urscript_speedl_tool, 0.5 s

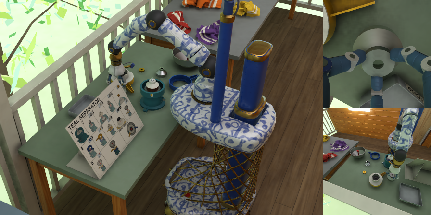R -236 1416 1898, 1 100 0, -19 0 -98, 37, tips 0 -25 145, 24 13 146, -23 13 145. Base. Camera 2242, 0 64 77, 100 -1 0

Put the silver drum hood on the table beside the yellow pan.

speedl(in_tool([-0.001, 0.000, 0.048, 0.01, 0.00, 0.00]), a=5)
rq_move(215)
set_thumb([0.000, 0.000, 0.000])
set_index([0.000, 0.000, 0.000])
set_middle([0.001, 0.002, 0.001])
set_base([0.000, 0.000, 0.000])
